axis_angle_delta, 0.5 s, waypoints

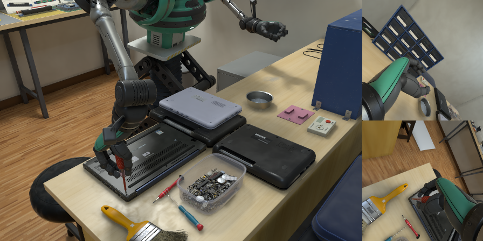R 320 -673 97, 18 17 -97, -95 -25 -21, 10, tips 16 33 124, 24 58 125, 6 56 125, -10 44 56, -22 42 51. L 363 211 207, 37 -93 -2, -93 -36 -3, 42, tips 15 -18 124, 23 -75 126, 6 -75 125, -10 -40 66, -21 -39 60. Base. Camera 765 -1092 584, -47 72 -51, 84 54 -2

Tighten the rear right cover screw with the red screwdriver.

right position: 0.0 -0.1 -0.2; rotation: -0.01 0.00 1.00 61.9; gripper: 0.1; thumb: 0.1 1.7 -0.5; index: -0.2 -0.9 -0.3; middle: 0.0 -0.5 -0.2; ring: 0.0 0.0 0.0; little: 0.0 0.0 0.0
left position: 0.0 0.0 0.0; gripper: 4.2; thumb: 0.0 0.0 0.0; index: 0.0 0.0 0.0; middle: 0.0 0.0 0.0; ring: 0.0 0.0 0.0; little: 0.0 0.0 0.0
base: 0.0 0.0 0.0
